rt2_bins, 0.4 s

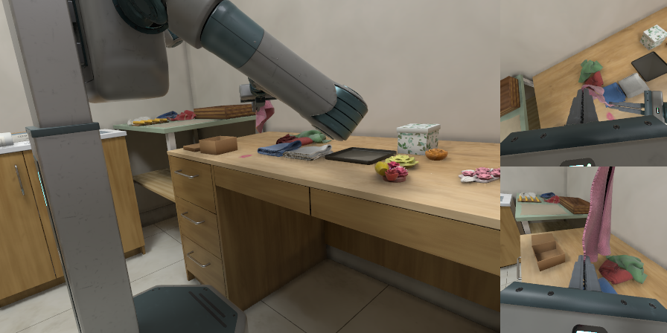R 539 68 913, 50 76 -41, 84 -55 0, 3. L 575 136 1128, 59 -3 -80, -26 -95 -16, 3. Base. Camera -209 -832 962, 59 77 -23, 78 -62 -9

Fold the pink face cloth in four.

0 129 128 128 128 128 128 248 129 128 127 128 128 128 248 128 128 128
